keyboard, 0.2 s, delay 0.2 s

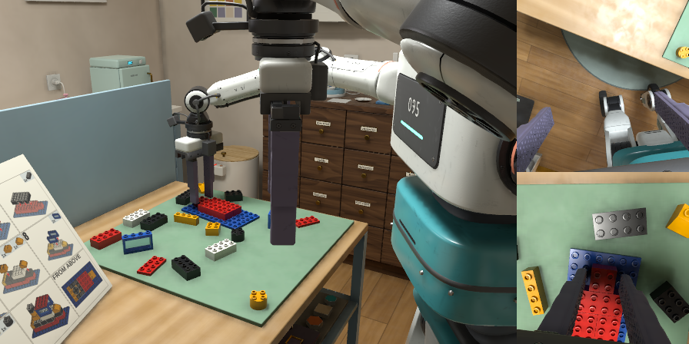R -151 468 1156, 0 100 0, 63 0 78, 42. L 25 209 488, 0 100 0, 0 0 100, 128. Base. Camera 1354, 0 33 94, 100 0 0

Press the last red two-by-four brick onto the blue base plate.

R> d1 r4 w30 e7 z35
